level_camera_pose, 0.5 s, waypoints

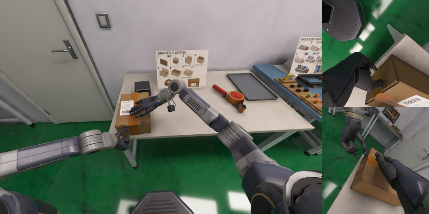R -67 500 396, -14 99 0, -99 -14 -1, 26, tips 55 104 74, 27 139 102, 7 149 106, -17 140 104, -40 123 85. L -183 550 314, 28 39 88, -6 -91 42, 16, tips 17 -24 125, 15 -67 125, 6 -43 74, -10 -40 66, -22 -39 59. Base. Head -3 47. Camera 1380, 0 73 68, 100 0 0
R483625349486599500401486499026t500500500i500500500m500500500r500500500l500500500 L454637329528539588494409542016t500500500i500500500m500500500r500500500l500500500 B500500500 E500500

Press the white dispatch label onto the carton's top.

R501617353486599500401486499029i500505494m497504496r499505494 L455637327528539588494409542016t498501500i499500499l500500499
